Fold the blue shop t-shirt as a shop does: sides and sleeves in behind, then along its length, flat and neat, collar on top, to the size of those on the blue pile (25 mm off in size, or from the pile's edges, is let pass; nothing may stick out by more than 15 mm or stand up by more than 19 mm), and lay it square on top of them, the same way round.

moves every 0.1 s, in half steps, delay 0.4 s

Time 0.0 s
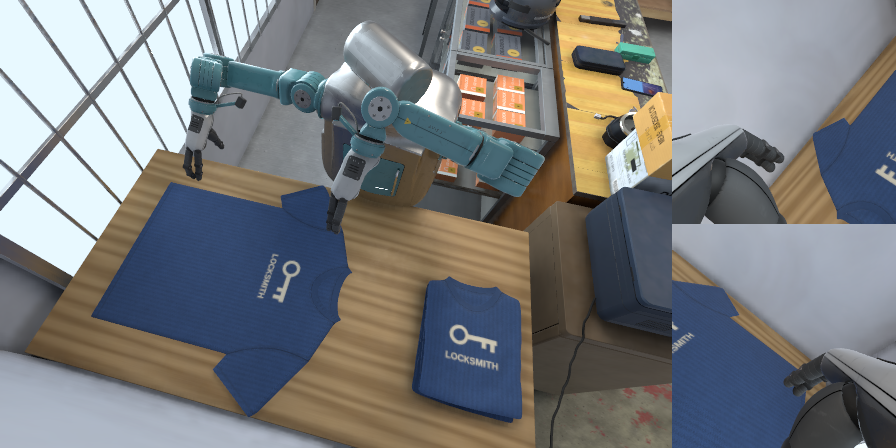C560 R420691407500600500460500408096t515488623i521606624m504606625e415682488 L510660353500600500540500591096t515512623i521394624m504394625e589631359

hold
L503500499
R501498498 L508500496
R504496495 L518502492
R507494492 L530502488
R509492488 L540504483
R509490486 L548504479
R510488484 L556504476
R512486483 L563506472
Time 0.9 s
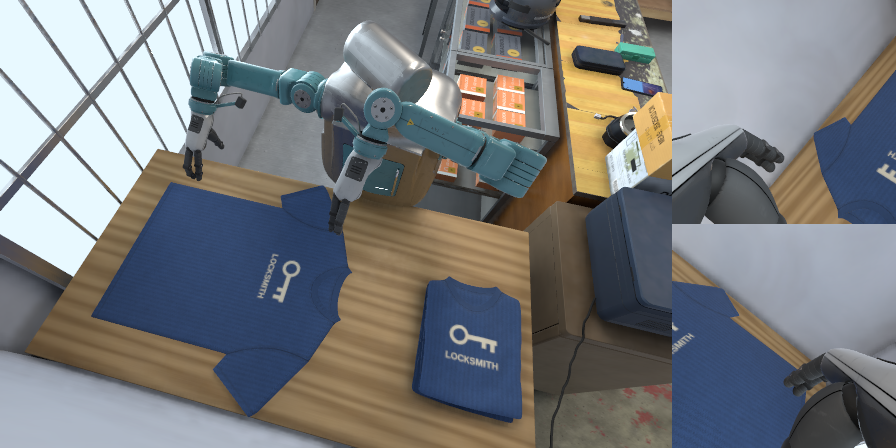C560 R421690406500600500460500408096t515488623i521606624m504606625e415680489 L512660352500600500540500591096t515512623i521394624m504394625e591631358

R514484480 L570506470
R515482478 L576506468e571522498
R516484478 L578506467e575522504
R516484478 L578506467
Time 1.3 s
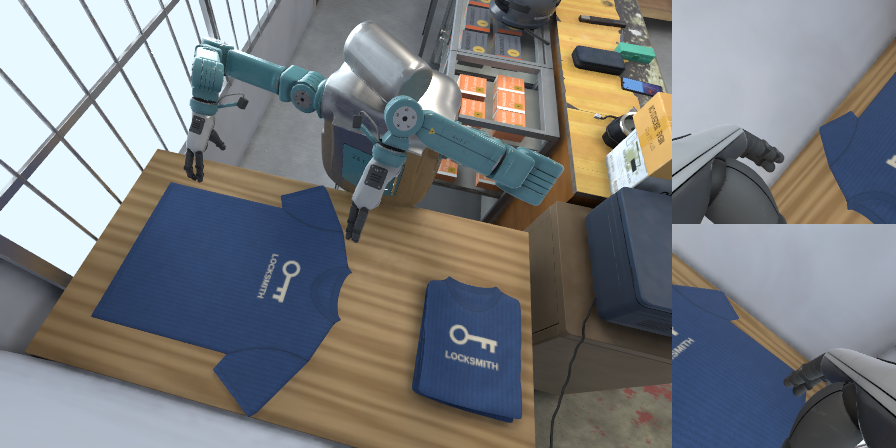C560 R423688403500600500460500408096t515488623i521606624m504606625e417670490 L522661348500600500540500591096t515512623i521394624m504394625e601634355

R516482478 L581506466
R515482476 L581506464
R515482478 L581506466
R516484478 L578508467
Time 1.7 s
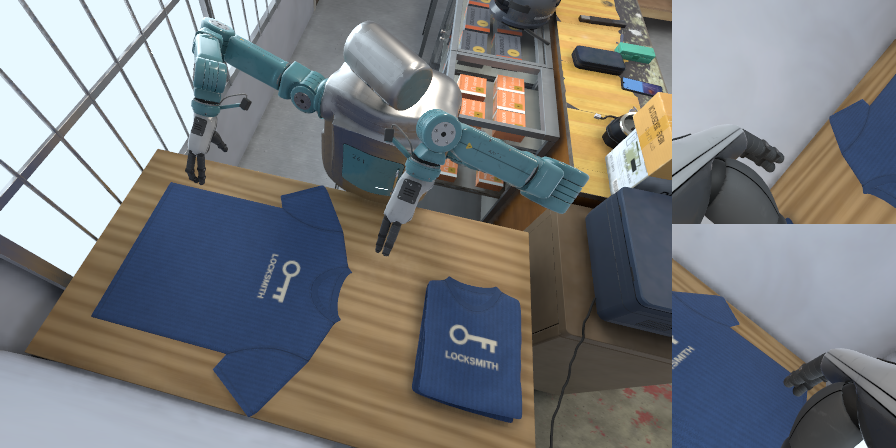C560 R426685399500600500460500409096t515488623i521606624m504606625e420657490 L538662341500600500540500591096t515512623i521394624m504394625e616639355

R514484480 L574506467
R513484481 L569504470e547524522
R511486483 L563504472
R510488484 L558504474
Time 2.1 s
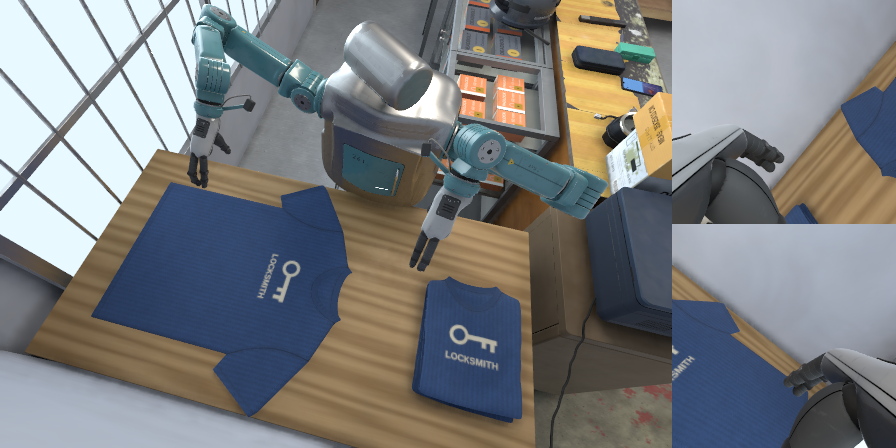C560 R429681394500600500460500408096t515488623i521606624m504606625e423647486 L555663333500600500540500591096t515512623i521394624m504394625e631647356

R509490486 L551506478
R509492488 L540504483
R507494492 L530502488
R504494495 L521502490
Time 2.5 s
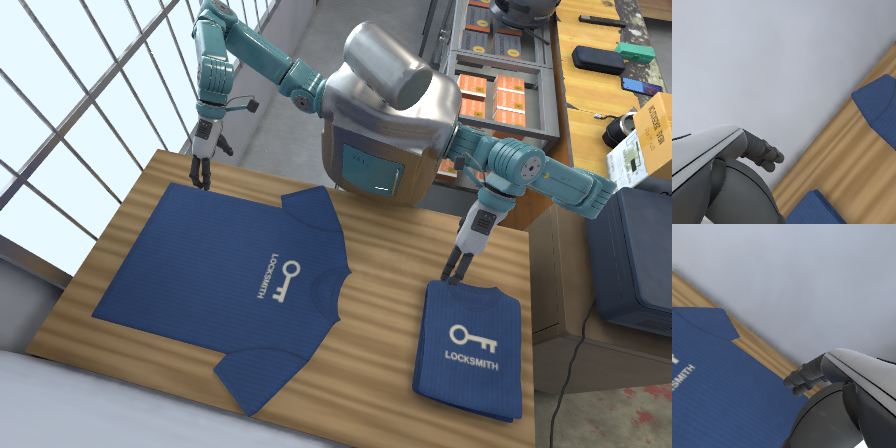C560 R432678390500600500460500408096t515488623i521606624m504606625e425640483 L570665327500600500540500591096t515512623i521394624m504394625e642654361

R501496496 L510502495
hold
L500500500
hold
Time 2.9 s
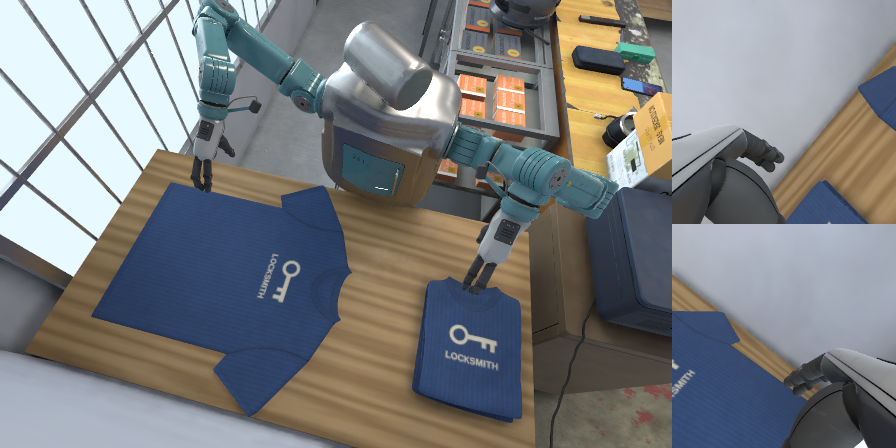C560 R434676387500600500460500408096t515488623i521606624m504606625e427637480 L579665323500600500540500591096t515512623i521394624m504394625e647658363

hold
B499497502
B497488508
B494476516
B491464524
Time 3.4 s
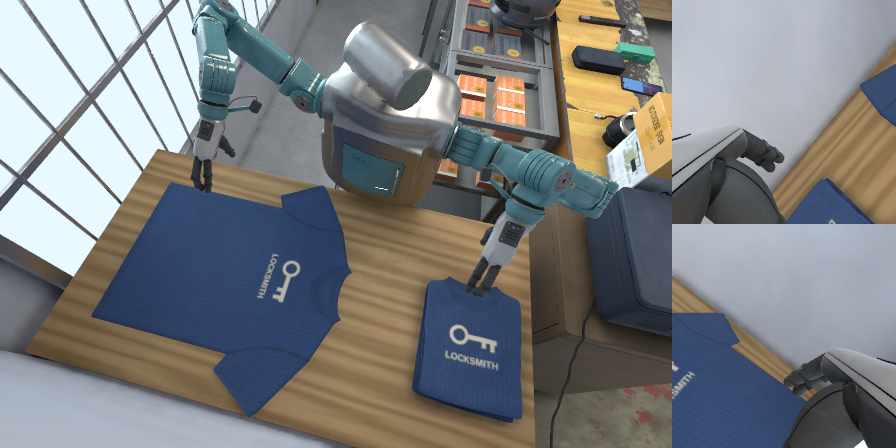C560 R434675387500600500460500408096t515488623i521606624m504606625e427637480 L580666322500600500540500591096t515512623i521394624m504394625e648658364

B488455530
B487447535
B486442539
B485439542
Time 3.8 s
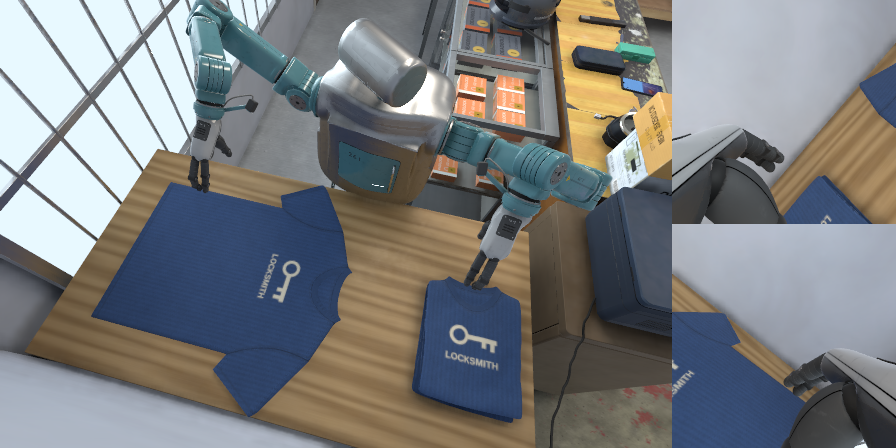C560 R431675387500600500463500407096t515488623i521606624m504606625e422637480 L580666328500600500537500593096t515512623i521394624m504394625e646658369

B485438542
B486440540
B487445537
R501502498 B488452533
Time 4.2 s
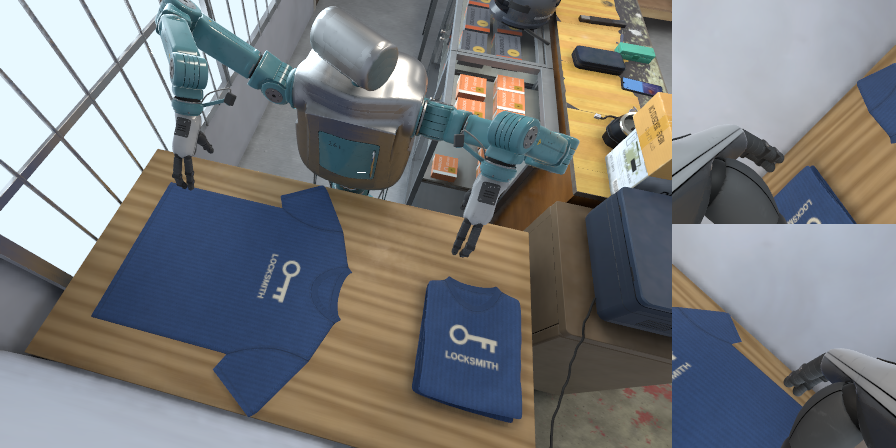C560 R420675389500600500473500404096t515488623i521606624m504606625e402637480 L574666347500600500527500596096t515512623i521394624m504394625e636658393

B490460528
B492470521
B495481513
hold
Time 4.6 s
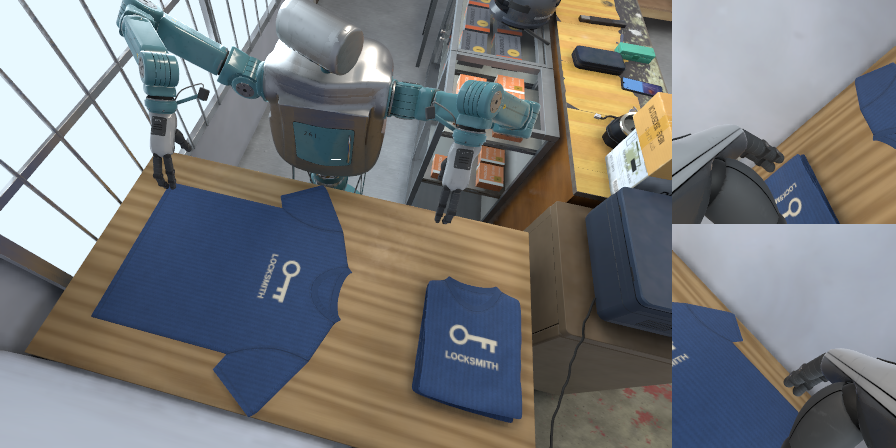C560 R408676389500600500485500401096t515488623i521606624m504606625e379637478 L566666366500600500515500599096t515512623i521394624m504394625e622658421

hold
hold
hold
L497498501
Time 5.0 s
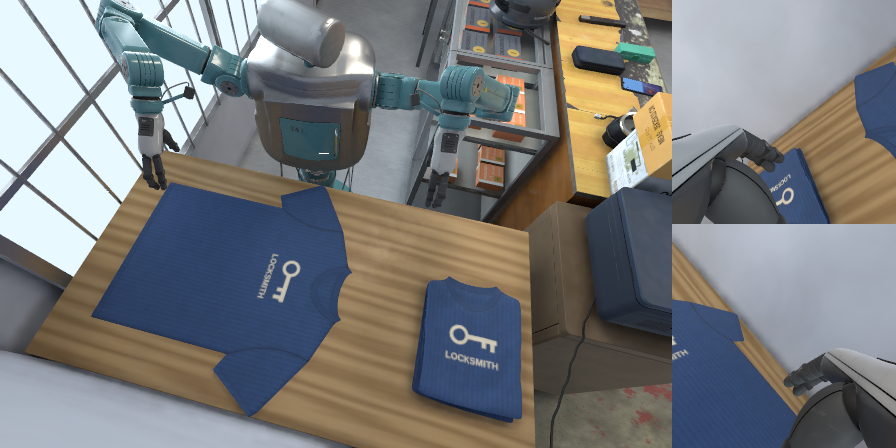C560 R402676389500600500491500400096t515488623i521606624m504606625e367637475 L562665374500600500509500600096t515512623i521394624m504394625e613658434

hold
hold
R497504501t500502501i500498501m500497500 L498504499t500498501i500502501m500503500
R492508504t500508501i500492501m500492500 L492508499t500492501i500508501m500508500
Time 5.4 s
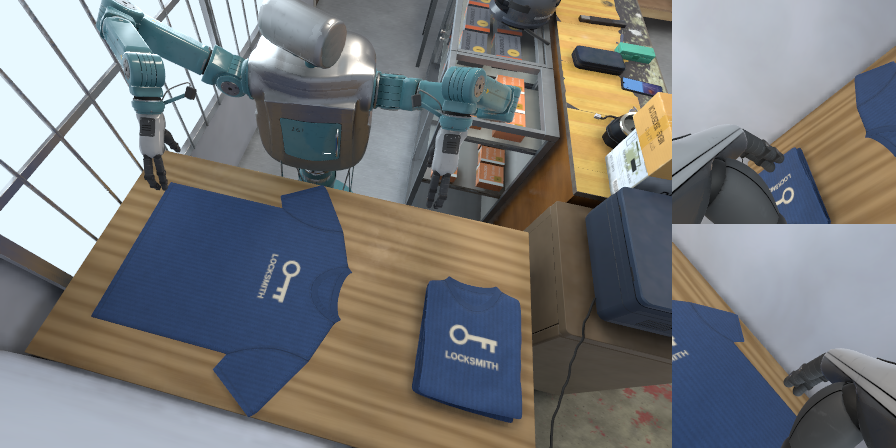C560 R403676389500600500491500400096t515488623i521606624m504606625e367637475 L562666374500600500509500600096t515512623i521394624m504394625e613658434

R487512506500502500500t500511501i500489501m500488500 L485516499500502500500t500489501i500511501m500512500
R482518508t500512500i500487500m500488500 L479522499t500488500i500513500m500512500
R477524511500502500500t500512500i500489500m500488500 L472530500500502500500t500488500i500511500m500512500
R472532513500502500500t500512500i500489500m500488500 L466536500500502500500t500488500i500511500m500512500
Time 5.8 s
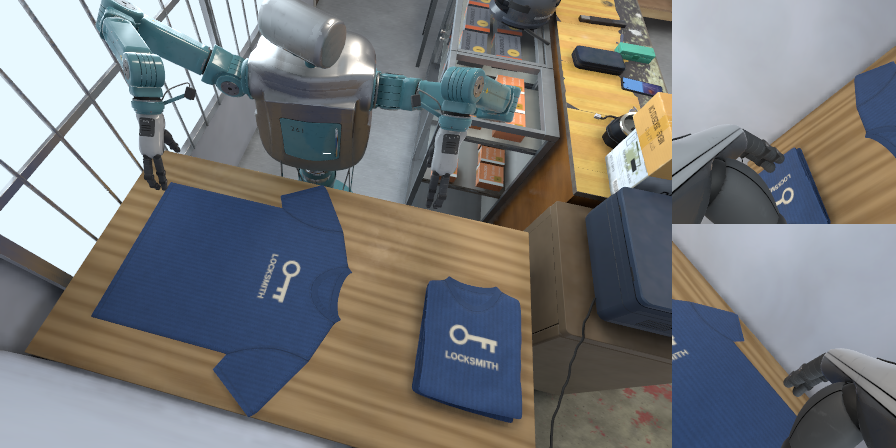C560 R403676389500600500491500400096t515489624i521604625m504605625e367637475 L562666374500600500509500600096t515511624i521396625m504396625e613658434

R467536516500504500500t500506500i500497500m500498500 L460542498500504500500t500494500i500503500m500502500
R463540519500504500500t501518499i500489499m500495499 L458548498500504500500t501482499i500511500m500505500
R460544522500506500500t500503500i500497500m500496500 L454554498500504500500t500497500i500503500m500504500
R456548522t500512499i500492499m500493499 L450556497500504500500t500488499i500509499m500507499
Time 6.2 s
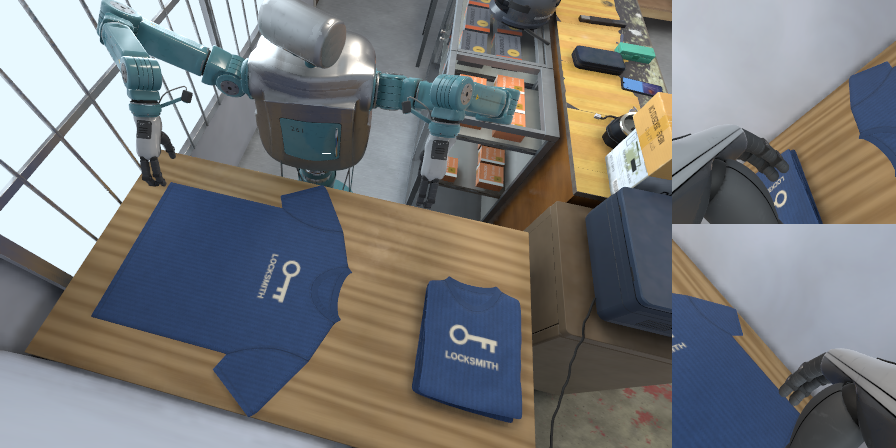C560 R398680391500600500489500401069t515505624i521588626m504589625e364641477 L557672374500600500511500599069t515495624i521412625m504411625e613659433

R456552522502506501500t499495500i500502500m500498500 L450560497500506500500t499505500i500498500m500502500
R458554521 L449564499499506502500e487508478
R459558519499504502500m500501501e496682469 L448568498499506502500e486506476
R456564520499506502500 L448570498
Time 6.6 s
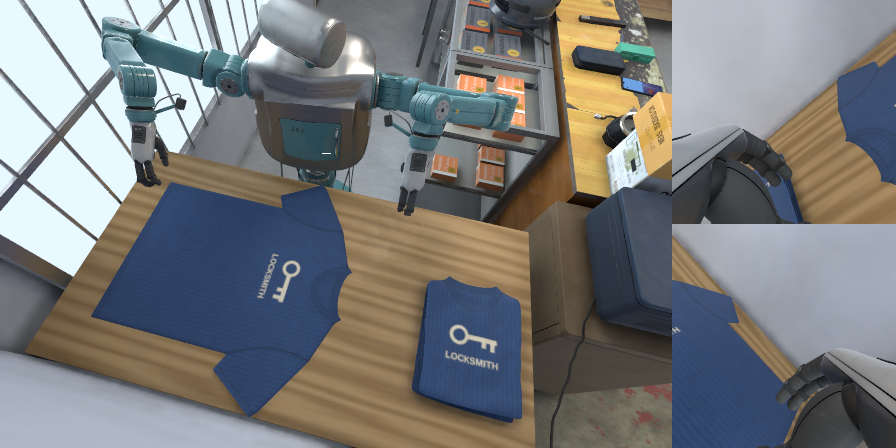C560 R390689395500600500486500401050t516516624i521580625m504582625e358654481 L548682373501600500514500599049t516484624i521420626m504418625e611661430

R452568525502508501500 L448574498500504500500
R455568524502506501500 L449576499500506500500
R460570522501506503500 L453578500500506500500
R463572519501506503500 L455580501500506500500
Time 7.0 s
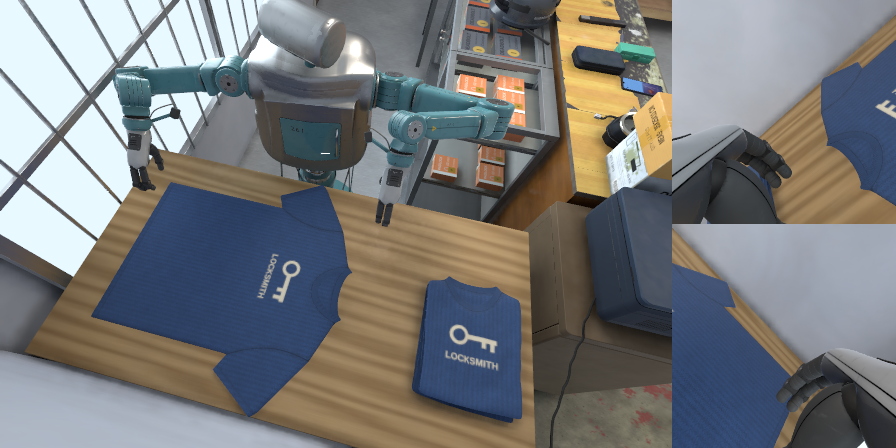C560 R381701399500600499483499402053t515513624i521581625m504581625e354687478 L536696373500600500518500598053t515487624i521419626m504419625e608663425

R466572517502506501500 L460580500499506502500e475528470
R471574515502504501500 L464580500e476530472
R476572513 L468578499500502500500e472532473
R479568511 L470576500e474534473
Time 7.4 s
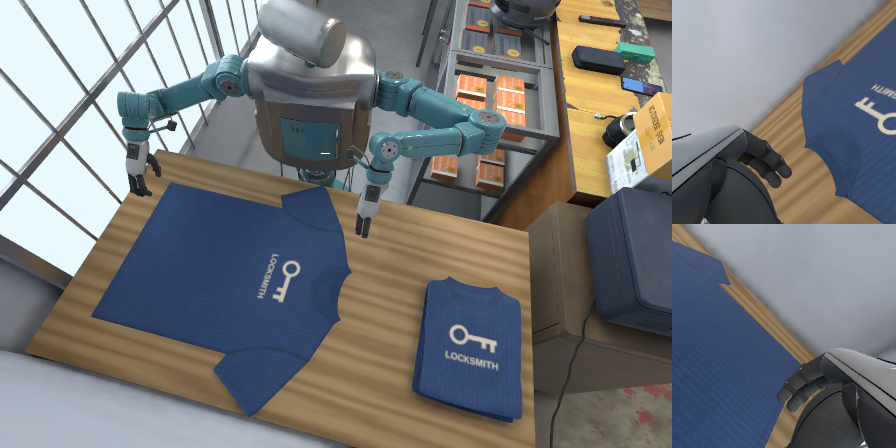C560 R373716404500600499478499402054t515512624i521581625m504581626e360712481 L526713373501600500521500598053t515487624i521419626m504419625e603667417

R481566510 L474574501e477536477
R485564507 L478570501e477536481
R487556506 L481560499
R488550509 L485554501
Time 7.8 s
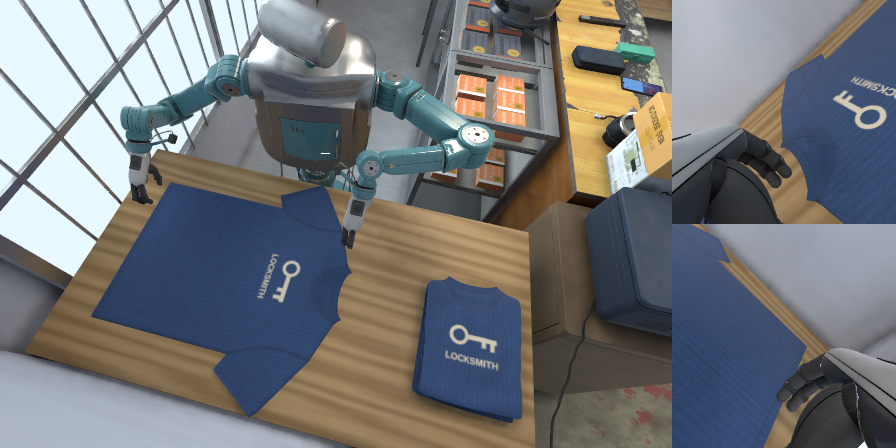C560 R367732407500600500476500403054t515512624i521581625m504581626e368724489 L518730373500600500524500597054t515487624i521419626m504419625e597674410

R490542505 L487546502
R492534504 L489536500
R495524502 L494526500
R497516501 L496516501
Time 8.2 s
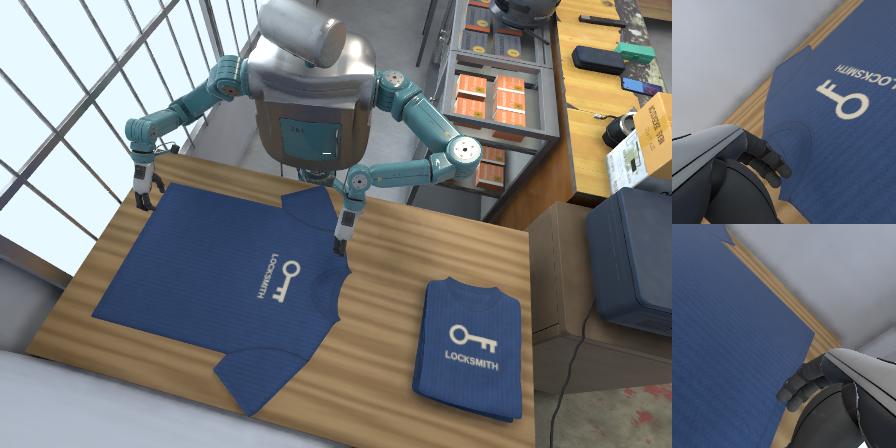C560 R363745409500600500476500403054t515512624i521581625m504581626e374730495 L513744373500600500524500597054t515488624i521419626m504419625e592681406

L498508499
hold
hold
hold
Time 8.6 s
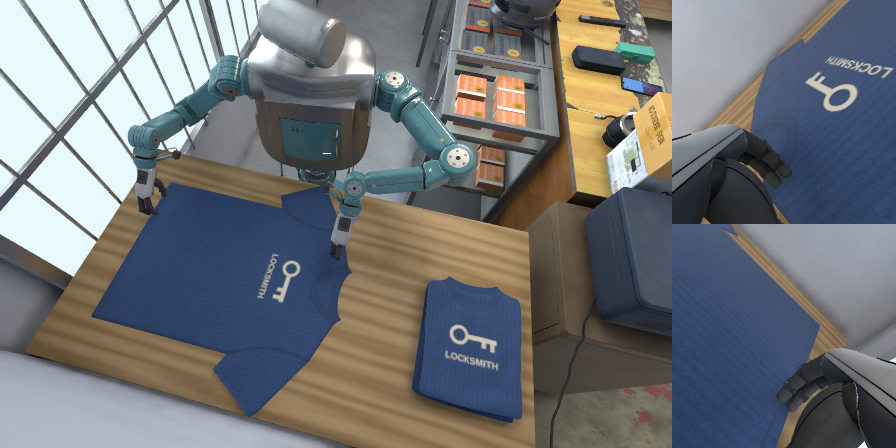C560 R362751410500600500476500403054t515512624i521581625m504581626e377732498 L512751373500600500524500597054t515488624i521419626m504419625e589686404

R500504500 L500502500
R499508502 L497506501
R499512502 L497512501
R500514500 L497516501
R502516501 L497518501
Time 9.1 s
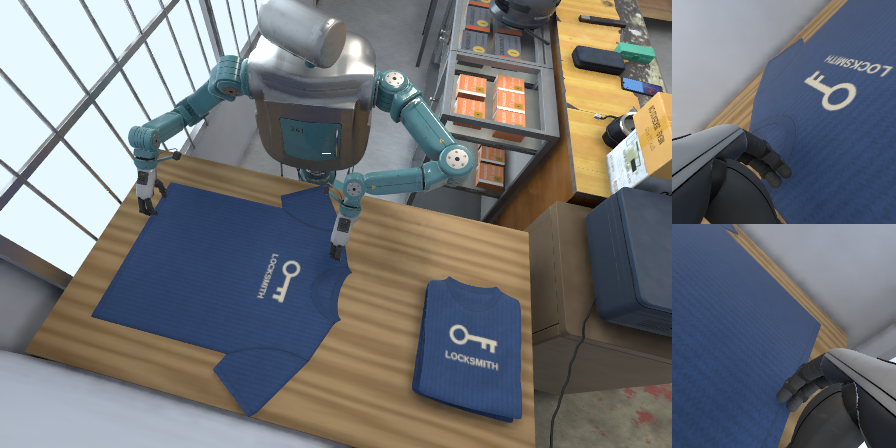C560 R362752410500600500476500403054t515512624i521581625m504581626e378732498 L511752373500600500524500597054t515488624i521419626m504419625e589687404

R502516501 L497516503
R500514500 L497512503
R500508500 L497508501
R500504500 L500504500
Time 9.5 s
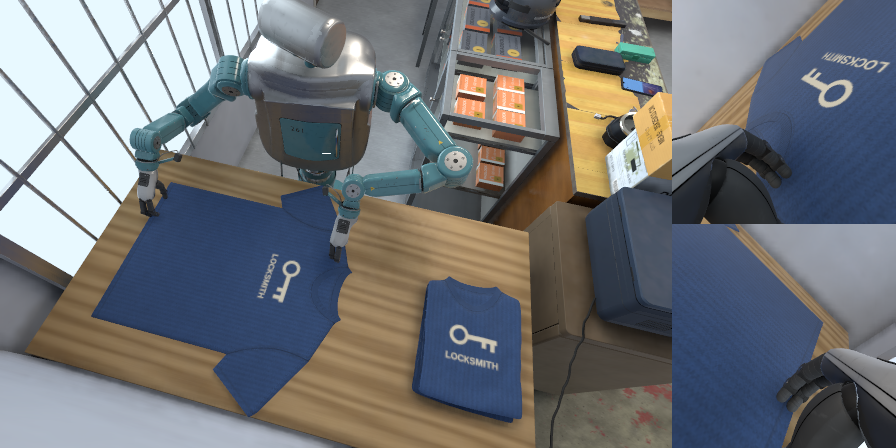C560 R362755410500600500476500403054t515512624i521581625m504581626e379733499 L511755373500600500524500597054t515488624i521419626m504419625e588688404

Le501492498
hold
hold
R500504500 L500504500
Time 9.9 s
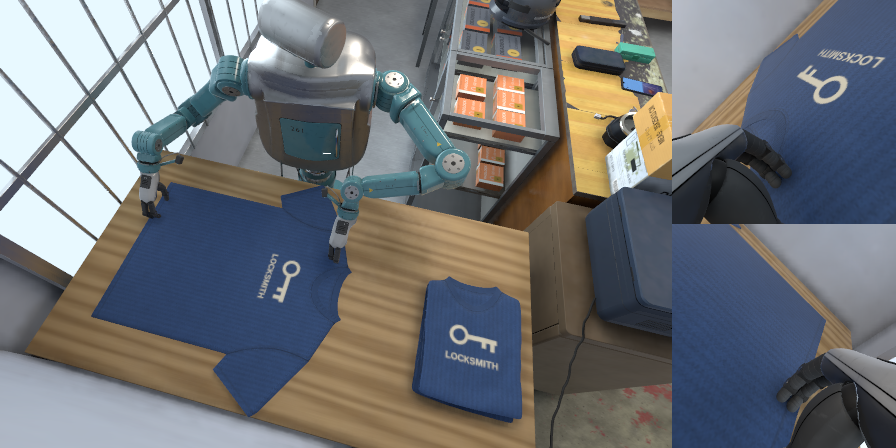C560 R362757410500600500476500403054t515512624i521581625m504581626e380734499 L510757373500600500524500597054t515488624i521419626m504419625e587690404

R500506500 L500506500
R499506502 L500506500
Rt501500500 L500506500
R500506500 Lm500499500
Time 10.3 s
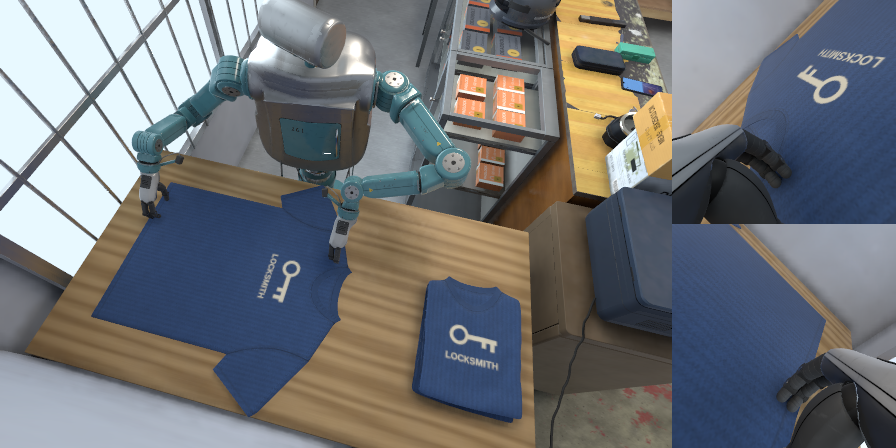C560 R362757410500600500476500403054t515512624i521581625m504581625e380734499 L510757373500600500524500597054t515488624i521419626m504419625e587689404

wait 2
Rt500506500i500495500m500495500 Lt500494500i500505499m500504500
Li500505500
R500504500i500495500m500495500 Li500505500m500505500
Rt500504500i500495500m500495500 Lt500496500i500505500m500504500
Rt500504500m500495500 Lt500496500i500505500m500504500
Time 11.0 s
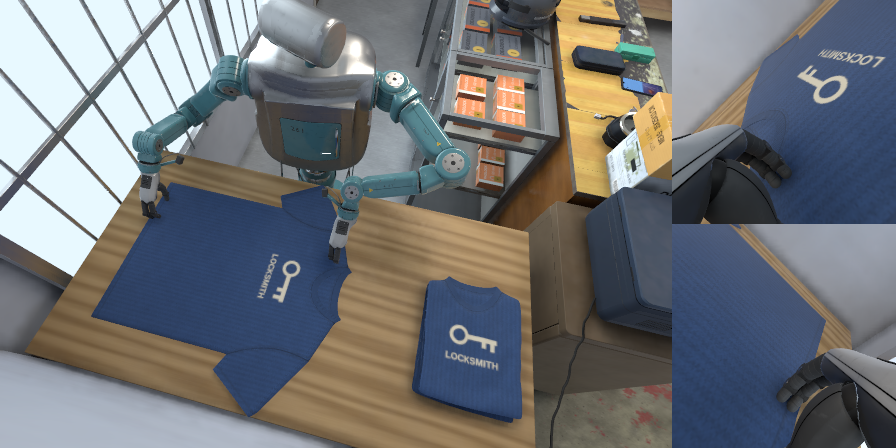C560 R362757410500600500476499403054t515512624i521581625m504581625e380734499 L510757373500600499524501597054t515488624i521419626m504419625e587690404

Ri500495500m500495500 Li500505500m500504500
Rt500504500i500496500m500495500 Lt500496500i500505500m500504500
Rt500504500i500496500m500495500 Lt500496500i500505500m500504500
Rt500504500i500495500m500495500 Lt500496500i500505500m500504500
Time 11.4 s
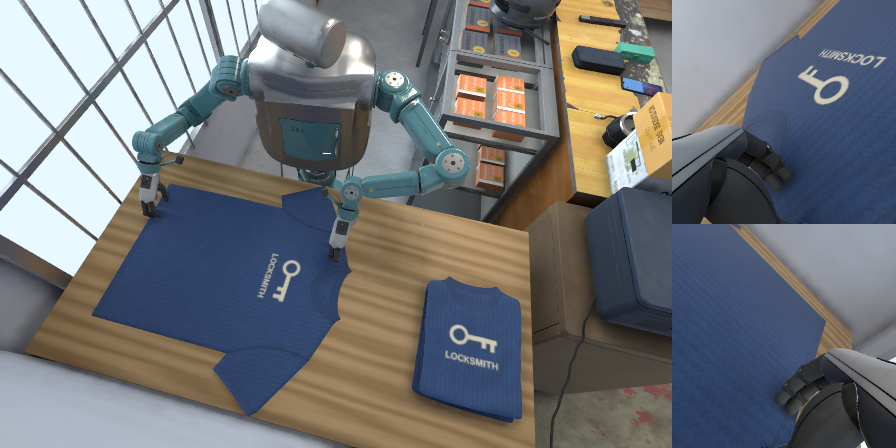C560 R362757410500600500476500403044t515517624i521576625m504576625e380734499 L510757373500600499524501597044t515483624i521423625m504424625e587690404

Rt500504500m500495500 Lt500496500i500505500m500504500
Rt500504500i500495500m500495500 Lt500496500i500505500m500504500
Rt500505500i500495500m500495500 Lt500496500i500506500m500504500
Rt500505500i500495500m500495500 Lt500495500i500506500m500504501
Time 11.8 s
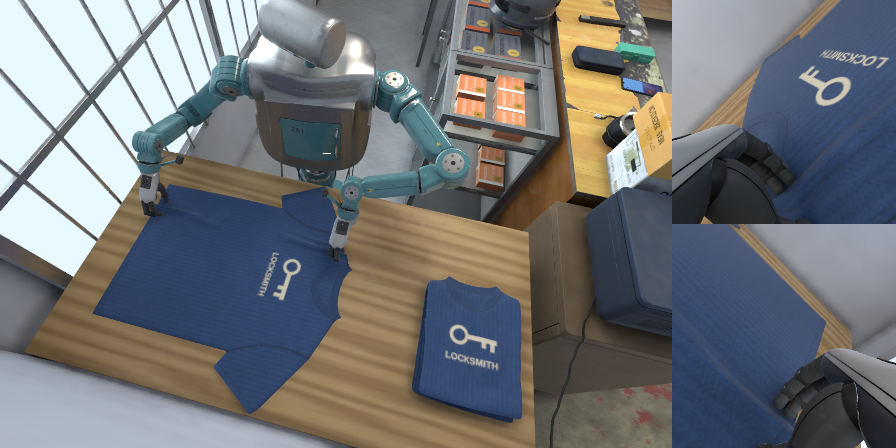C560 R362757410500600500476500403036t515520624i521571625m504570625e380734499 L510757373500600499524501597036t515479624i521428625m504428625e587690404

Rt500505500i500495500m500495500 Lt500495500i500506500m500504501
Rt500505500i500495500m500495500 L502506501t500495500i500507500m500505500
Rt500505500i500495500m500495500 Lt500495500i500507500m500506500
Rt500506500i500495500m500495500 Lt500495500i500508500m500506500
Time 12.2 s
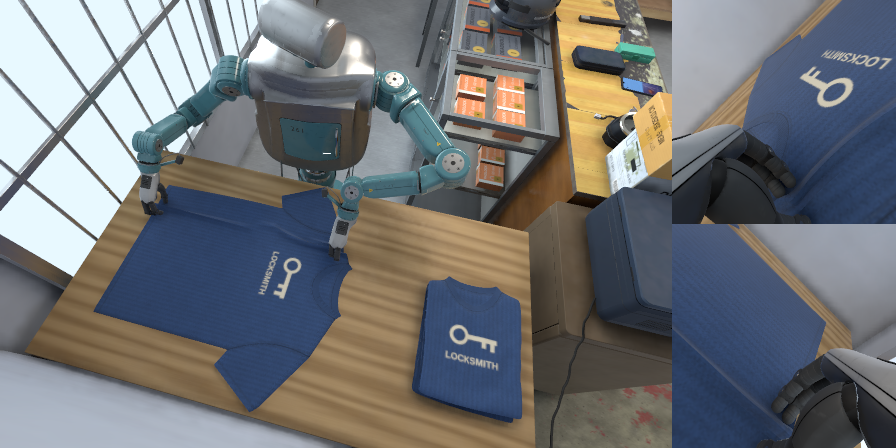C560 R362757410500600500476500403027t515523624i521566625m504565625e380734499 L510757373500600499524501597028t515476624i521433626m504433625e587690404

Rt500506500i500495500m500495500 Lt500495500i500508499m500505500
Rt500506500i500494500m500495500 Lt500494500i500509499m500506500
Rt500506500i500494500m500495500 Lt499494500i500508499m500506500
Rt500507500i500494500m500495500 Lt499493499i500508498m500506499
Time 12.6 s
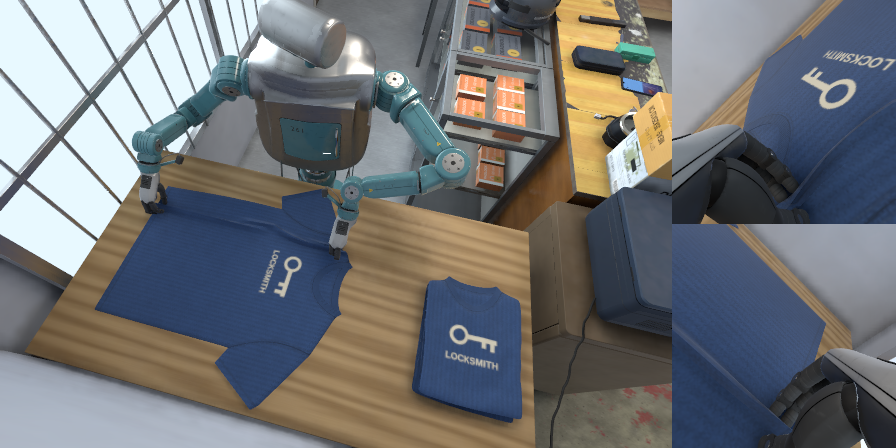C560 R362757410500600500476500403016t515528625i521560626m504559625e380734499 L510757373500600499524501597016t515470625i521439626m504439626e587690404

Rt500507500i500493499m500495500 Lt499492499i500507498m500506499
Rt500503499m500494499 Lt499497499i500503499m500506499
Rt501520493i498487495m500493497 Lt500489497i499507498m500504498
Rt503535485i497478490m501489494 Lt502473490i497517493m500509495
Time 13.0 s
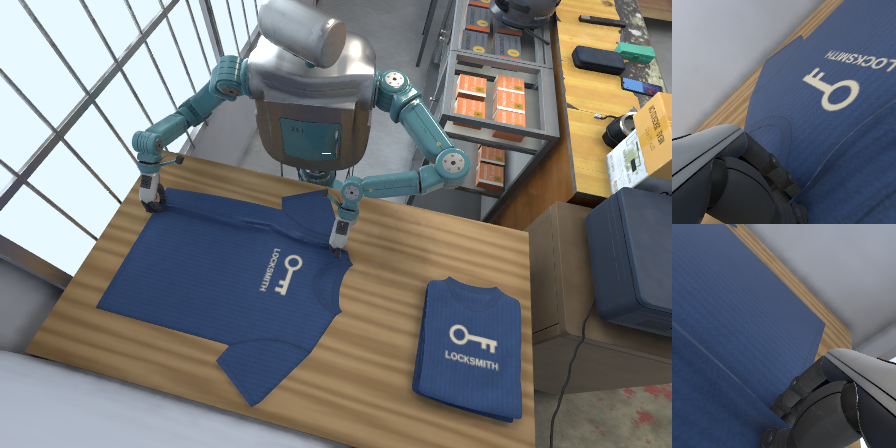C560 R362757410500600500476500403005t515533625i521554626m504553626e380734499 L510757373500600499524501597005t516466625i521447626m504445626e587689404

Rt506545476i496471484m501486491 Lt504460481i496525487m501513493
Lt505456477i495528485m501515492
Li494527485
hold
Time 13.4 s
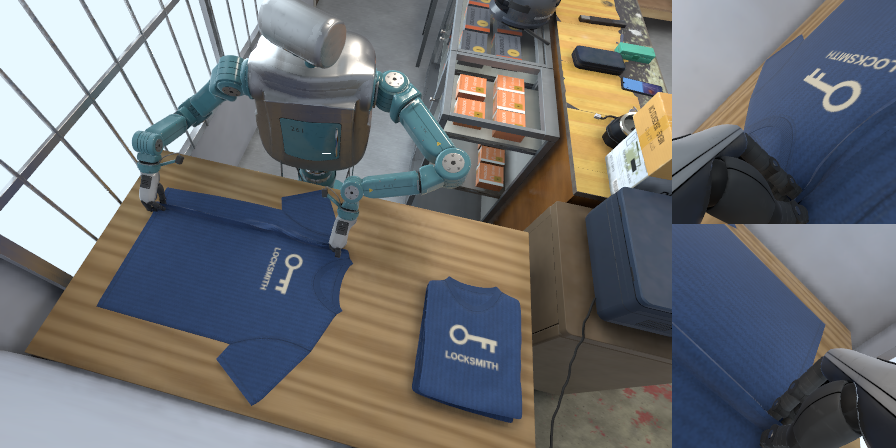C560 R362757410500600500476500403001t515534626i521551626m504550626e380734499 L510757373500600499524501597003t516466626i522449626m504448626e587689403

hold
hold
hold
hold
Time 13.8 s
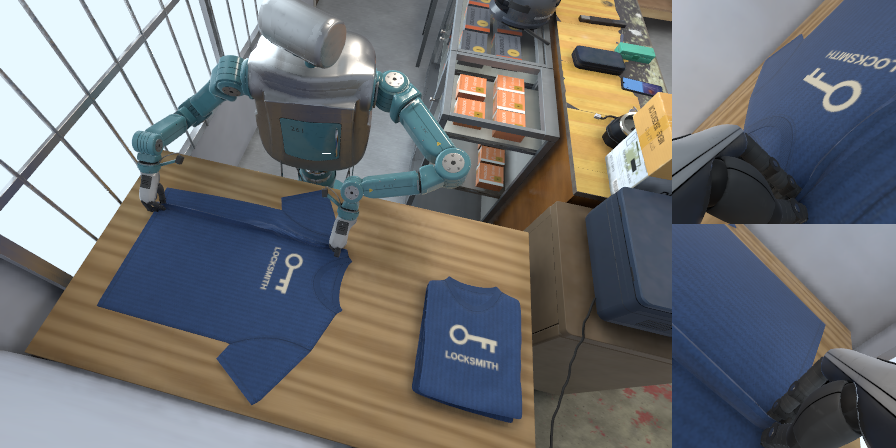C560 R362757410500600500476500403000t515535626i522550626m505550626e380734499 L510757373500600500524500597001t516465626i522450626m506449626e587689403

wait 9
R498498499 L503498499
R498488499 L501488498
R498472495 L500472494
R496456492 L499456491
R495446485497500501500 L499446485497500501500
R493444478496500501500 L497444478495500502500
R491442471493500502500 L494442470493500502500e499466497
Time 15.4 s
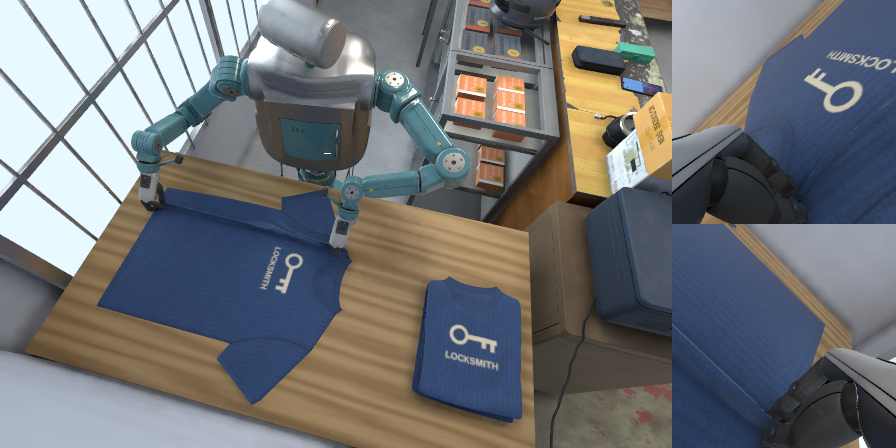C560 R362756410500600500476500403000t515535625i522550626m505550626e379734499 L510756373500600500524500597001t516465625i521449626m507449626e587689403

R489444466493500502500 L493444466494500500500
R488448462495500502500 L490448462496500501500
R491452461496500501500 L491452461495500502500i496529484
R492458463496500501500 L490458462495500502500
